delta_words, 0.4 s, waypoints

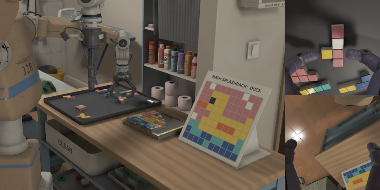R -139 330 1144, 0 100 0, -5 0 100, 126, tips 0 -74 146, 0 74 147. L -92 674 1961, 0 100 0, -96 0 -27, 44, tips 0 30 130, 0 -30 131. Base. Camera 688, 0 32 95, 100 -1 0

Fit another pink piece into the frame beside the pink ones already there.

R right 0 tipaway 0i500500500 L down 2 close 15t500493500i500508500 B500500500
